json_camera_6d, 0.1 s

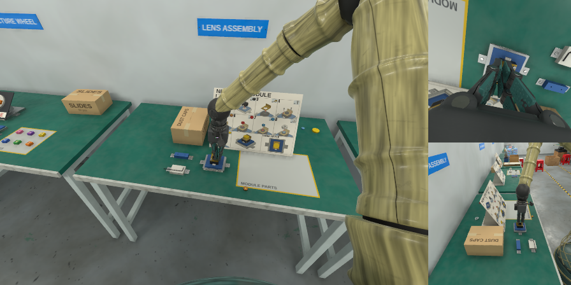R 17 52 849, 0 76 65, -99 -11 13, 5. Base. Camera 667, 0 -76 -65
{"arm": {"position": [0.017, 0.052, 0.849], "rotation": [-0.169, 0.642, -0.748, -0.986, -0.114, 0.126], "gripper": 0.005}, "base": [0.000, 0.000, 0.000]}

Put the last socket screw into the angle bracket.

{"arm": {"position": [0.018, 0.054, 0.850], "rotation": [-0.169, 0.642, -0.748, -0.986, -0.113, 0.126], "gripper": 0.000}, "base": [0.000, 0.000, 0.000]}
